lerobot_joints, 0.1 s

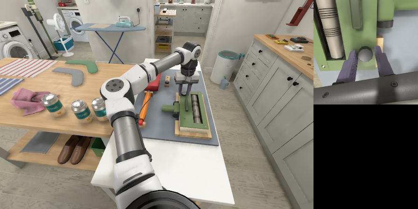R joints -33 99 85 79 82 97 123, 826 -71 78, 0 0 -100, -19 98 0, 32. Torso joints 617. Base. Camera 252 10 514, 73 9 -68, 12 -99 0
{"j1.pos": -33.3, "j2.pos": 98.7, "j3.pos": 85.0, "j4.pos": 79.2, "j5.pos": 82.0, "j6.pos": 96.6, "j7.pos": 122.5, "grip.pos": 29, "t1.pos": 617.2, "forward.pos": 0.0, "left.pos": 0.0, "turn_left.pos": 0.0}

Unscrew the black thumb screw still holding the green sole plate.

{"j1.pos": -33.2, "j2.pos": 98.3, "j3.pos": 84.4, "j4.pos": 79.1, "j5.pos": 82.6, "j6.pos": 97.2, "j7.pos": 142.7, "grip.pos": 0, "t1.pos": 617.2, "forward.pos": 0.0, "left.pos": 0.0, "turn_left.pos": 0.0}
